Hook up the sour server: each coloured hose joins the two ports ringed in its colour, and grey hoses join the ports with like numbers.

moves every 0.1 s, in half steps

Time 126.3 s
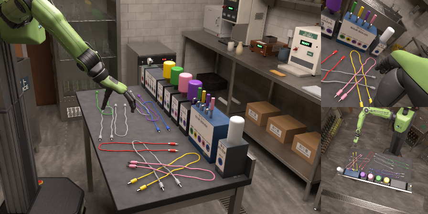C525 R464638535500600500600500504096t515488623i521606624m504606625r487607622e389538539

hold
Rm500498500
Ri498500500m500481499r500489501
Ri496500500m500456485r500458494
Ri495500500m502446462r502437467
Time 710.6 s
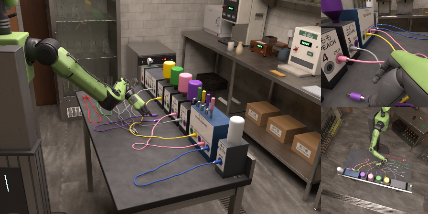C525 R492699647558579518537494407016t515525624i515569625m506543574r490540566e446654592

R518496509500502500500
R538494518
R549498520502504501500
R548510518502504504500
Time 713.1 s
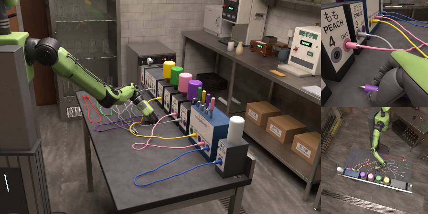C525 R503710651554582521535501406004t515532624i515560626m506543574r490540566e443655599

Rt502516494i503483493m500500497r500500497
Rt502519494i503482493m500500497r500500497
Rt502519494m500500497r500500497
Rm500500497r500500497
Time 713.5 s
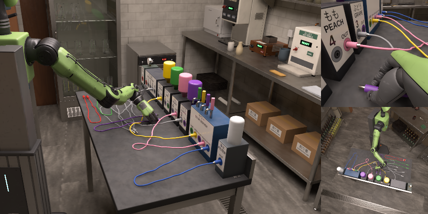C525 R503711652553582521535501406002t516533624i516558625m506544571r490540562e443655599

Rm500500497r500500497
Rm500500497r500501497
hold
R498488499498498499500m500500497r500501498
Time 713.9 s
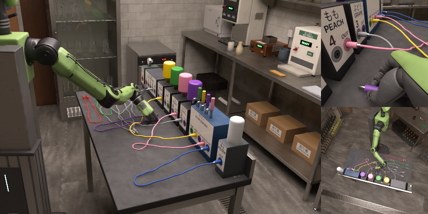C525 R503711652553582521535501406003t516534624i516558625m506544567r490541559e443655599

R494466498496498495500
R491440499494494491500t501512496i502488496m500500497r500501498
R490420501493490488500t500507498i501493498
R494412506491484489500t500508497i501491497m500501498r500501499
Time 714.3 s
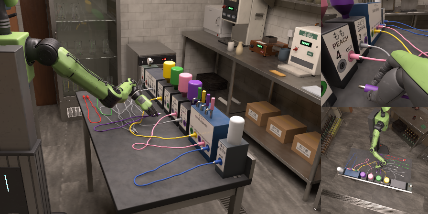C525 R501699652557579521539496408003t515533624i516559625m507544564r490542556e447652595

R498412511489476488500t501510497i502489496r500501499
R500424514489474491500t501513496i502487495
R500442514491478492500t502515495i503486495
R501462510494486494500t502517494i503485494
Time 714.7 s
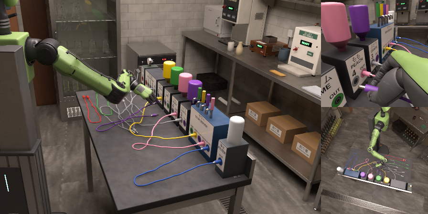C525 R501682655559577525554485417004t515533624i516558625m507545563r490543556e453645591

R501482506497494498500t502515495i502487495
Rt501509498i500492498
R500500500t501508498i500493498
hold
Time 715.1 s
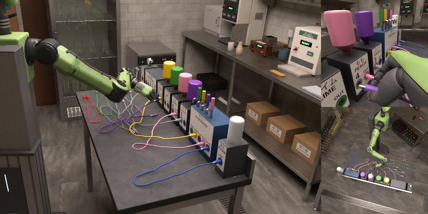C525 R501680656559577525556484419004t515533624i516559626m507545563r490543556e454644591

hold
B500500499
B497500489
B492500472
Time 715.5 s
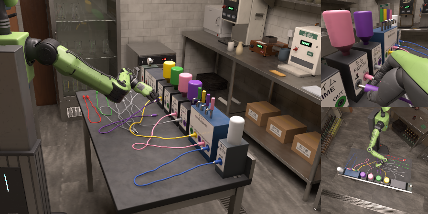C525 R501680655559577525556484419004t515533624i516559626m507545563r490543556e455644590

R501500496 B487501454
R503498492 B484501444
R502498494 B483501443
B486501450
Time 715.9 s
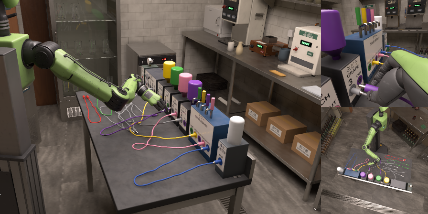C525 R515680620562577515542484411004t515533624i516559626m507545563r490543555e458644566

B490500463
B495500481
hold
R499500504
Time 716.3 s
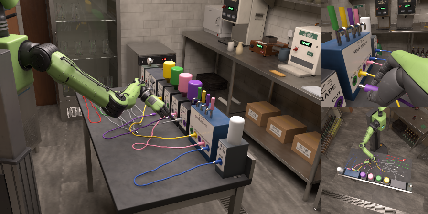C525 R519680605563577511535484408004t515533624i516559626m507545563r490543555e458644554

hold
R498498499
hold
hold
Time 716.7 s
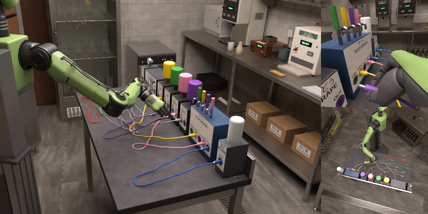C525 R519680606563577511535484408004t515533624i516559626m507545563r490543555e458644555

hold
R516512506498502506500
R532526509498504513500i501491497
R538542518501502517500
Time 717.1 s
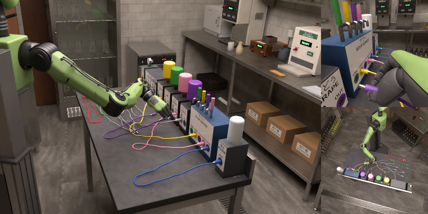C525 R521682607561579510535484408004t515533624i516559626m507545563r490543555e457645558

R535552523505498518500t502511497i502489496
R525550524507496514500t502513495i502487495
R516540520508496510500t502516495i503485495
R507524512t502518494i503483494
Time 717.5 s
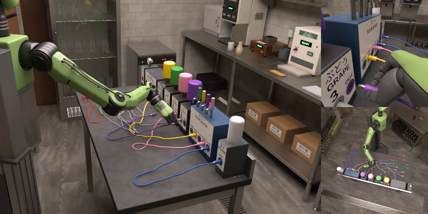C525 R528694612550585514538493408003t516533624i516559625m507545563r490543555e455648566

Rt501515495i502485495
R499500502t501508498i501491497
Rt500508498
R499500502500500500500
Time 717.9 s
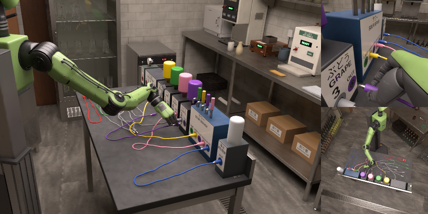C525 R528695612550585515538494408004t516533624i516559626m507545563r490543555e455648567

hold
hold
R508498503502500501500
R516496506
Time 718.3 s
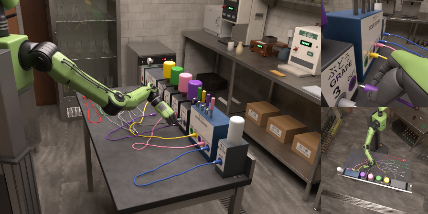C525 R529695613550586515538494408004t516533624i516559626m507545563r490543555e455648568

R516496508503500502500
R514498507
R511500505503500499500
R509500504503500499500
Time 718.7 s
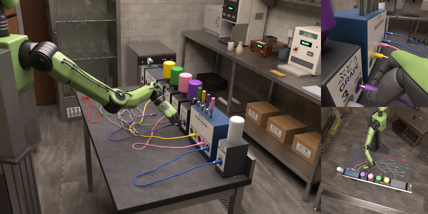C525 R532695614549586517538496408004t515533624i516559626m507545563r490543555e455647570

R508498503t502511497
Rt504513496i502488496
Rt504515495i502486495
Rt505516494i503484494
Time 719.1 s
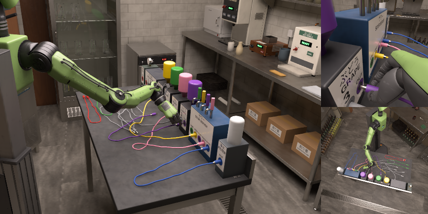C525 R532694614549586517538497408003t514534624i516559626m507545563r490543555e455647571

R502500501t505519493i503481492
R498500499t505520493i503480492
R494500498498500499500
R492502494
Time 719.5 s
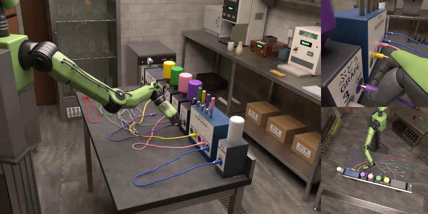C525 R532694614549586517538497408003t515534624i516559625m507545563r490543555e455647570

R491502492497500498500t503514495i502487495
R494500494t502508497i501492497
hold
R500500500
